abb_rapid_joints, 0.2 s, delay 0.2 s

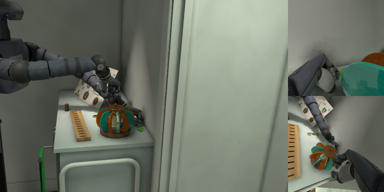R joints 92 32 -85 62 113 -68 -44, 660 -140 1181, 0 0 -100, 34 94 0, 12, tips 15 33 124, 24 61 126, 6 60 125, -10 41 66, -21 39 60. L joints 69 15 -100 45 17 -18 125, 792 86 962, 38 -53 -76, -90 -40 -17, 0, tips 21 -44 80, 18 -46 124, 6 -43 74, -10 -40 66, -22 -39 59. Torso joints 829. Base. Camera 961 -1422 1592, -9 95 -28, 99 11 5
T_ROB_R: MoveAbsJ [92.2,31.5,-84.9,61.6,113.3,-68.1,-43.5], vmax, fine, tool0;
T_ROB_R: g_MoveTo 12.2;
T_ROB_R: Set_thumb [14.8,33.3,124.4];
T_ROB_R: Set_index [24.2,60.7,125.7];
T_ROB_R: Set_middle [6.3,60.3,125.3];
T_ROB_R: Set_ring [-10.2,40.5,66.0];
T_ROB_R: Set_little [-21.2,38.9,59.5];
T_ROB_L: MoveAbsJ [69.3,15.1,-99.6,44.7,17.3,-18.4,124.7], vmax, fine, tool0;
T_ROB_L: g_MoveTo 0.0;
T_ROB_L: Set_thumb [21.4,-43.9,80.4];
T_ROB_L: Set_index [17.6,-45.9,123.8];
T_ROB_L: Set_middle [6.3,-43.2,74.1];
T_ROB_L: Set_ring [-10.2,-39.8,66.2];
T_ROB_L: Set_little [-21.9,-38.6,59.4];
Set_torso [828.6];
Set_base [0.0,0.0,0.0];

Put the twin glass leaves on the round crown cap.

T_ROB_R: MoveAbsJ [92.1,31.5,-84.9,61.5,113.3,-68.1,-43.7], vmax, fine, tool0;
T_ROB_R: g_MoveTo 12.5;
T_ROB_R: Set_thumb [14.8,33.0,124.4];
T_ROB_R: Set_index [24.4,60.5,125.8];
T_ROB_R: Set_middle [6.3,59.5,125.3];
T_ROB_R: Set_ring [-10.3,40.6,65.3];
T_ROB_R: Set_little [-20.9,38.8,59.6];
T_ROB_L: MoveAbsJ [68.3,23.2,-97.7,55.5,12.0,-21.3,127.4], vmax, fine, tool0;
T_ROB_L: Set_thumb [22.0,-44.7,81.1];
T_ROB_L: Set_index [16.8,-48.0,124.2];
T_ROB_L: Set_middle [6.3,-43.3,74.2];
T_ROB_L: Set_ring [-9.4,-39.5,66.7];
T_ROB_L: Set_little [-21.8,-38.6,59.3];
Set_torso [829.7];
